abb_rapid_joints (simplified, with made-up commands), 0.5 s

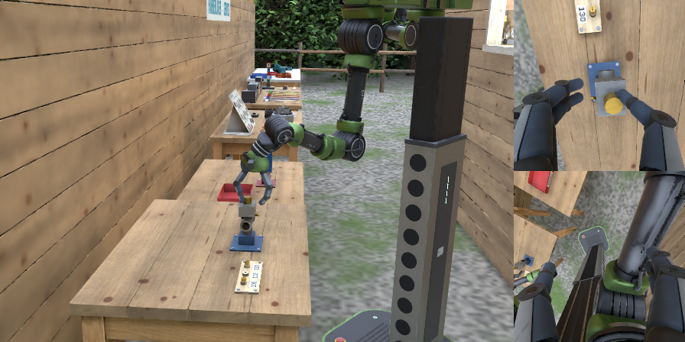R joints 32 88 137 -45 114 45, 247 -232 1582, 4 2 -100, -26 -97 -3, 126, tips 0 -75 146, 12 74 147, -12 74 147. L joints 85 1 112 27 -81 124, 154 667 1013, -9 17 -98, 87 50 0, 48, tips 0 34 145, 12 -31 146, -12 -31 147. Torso joints 768. Base. Camera -970 1802 1544, 67 -69 -27, -71 -70 1
T_ROB_R: MoveAbsJ [31.8,87.6,137.0,-44.9,114.2,45.4], v10, fine, tool0;
T_ROB_R: g_MoveTo 126.1;
T_ROB_R: Set_thumb [0.0,-74.9,145.6];
T_ROB_R: Set_index [11.5,73.7,146.7];
T_ROB_R: Set_middle [-11.5,73.7,146.7];
T_ROB_L: MoveAbsJ [85.1,0.8,111.9,26.9,-80.7,124.0], v10, fine, tool0;
T_ROB_L: g_MoveTo 47.6;
T_ROB_L: Set_thumb [0.0,34.0,145.5];
T_ROB_L: Set_index [11.5,-30.8,146.5];
T_ROB_L: Set_middle [-11.5,-30.7,146.8];
Set_torso [767.9];
Set_base [0.0,0.0,0.0];

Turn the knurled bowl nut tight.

T_ROB_R: MoveAbsJ [32.4,87.9,137.2,-44.6,113.6,45.3], v10, fine, tool0;
T_ROB_L: MoveAbsJ [85.3,-4.4,117.4,27.0,-81.2,124.0], v80, fine, tool0;
T_ROB_L: g_MoveTo 40.6;
T_ROB_L: Set_thumb [0.0,28.2,145.1];
T_ROB_L: Set_index [11.5,-30.3,146.4];
T_ROB_L: Set_middle [-11.5,-30.8,146.8];
Set_base [0.0,0.0,-0.1];
